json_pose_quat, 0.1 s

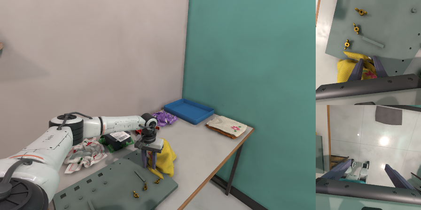R 416 -145 416, 0 0 -100, 0 -100 0, 128. L 459 505 30, -1 0 -100, -52 85 0, 36. Base. Head 49 24. Camera 131 69 610, 60 69 -41, 75 -66 0
{"right": {"position": [0.416, -0.145, 0.416], "rotation": [0.000, 1.000, 0.000, 0.000], "gripper": 0.128}, "left": {"position": [0.459, 0.505, 0.030], "rotation": [0.003, 0.270, -0.963, -0.002], "gripper": 0.036}, "base": [0.000, 0.000, 0.000], "head": [0.849, 0.421]}

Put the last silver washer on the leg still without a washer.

{"left": {"rotation": [0.002, 0.272, -0.962, -0.002]}}
